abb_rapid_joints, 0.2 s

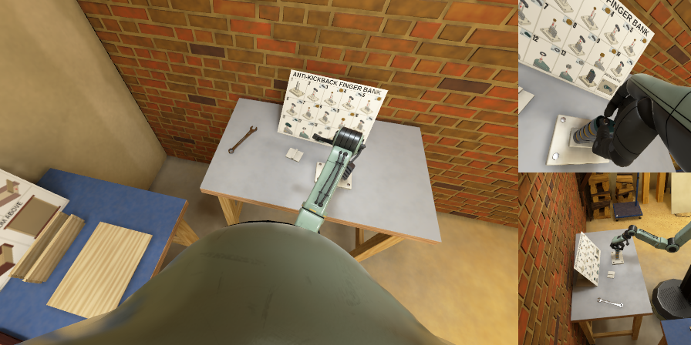R joints 27 22 95 -5 -80 6, 643 -286 981, -1 -1 -100, 83 -56 0, 9, tips 22 37 129, 23 77 131, 8 52 88, -13 49 79. Torso joints 743. Base. Camera 99 4 1709, 53 3 -85, 5 -100 0
MoveAbsJ [27.0,21.7,94.6,-5.1,-79.8,6.4], vmax, fine, tool0;
g_MoveTo 8.5;
Set_thumb [22.3,36.9,129.0];
Set_index [23.3,76.9,131.2];
Set_middle [7.8,52.2,88.5];
Set_ring [-13.4,48.7,78.9];
Set_torso [743.4];
Set_base [0.0,0.0,0.0];

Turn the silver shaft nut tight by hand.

MoveAbsJ [31.3,22.8,92.8,8.5,-79.5,-12.8], vmax, fine, tool0;
Set_thumb [22.4,37.0,129.0];
Set_index [23.2,76.7,131.1];
Set_middle [7.8,52.5,89.2];
Set_ring [-13.4,48.7,79.9];
Set_base [-0.1,0.0,0.0];
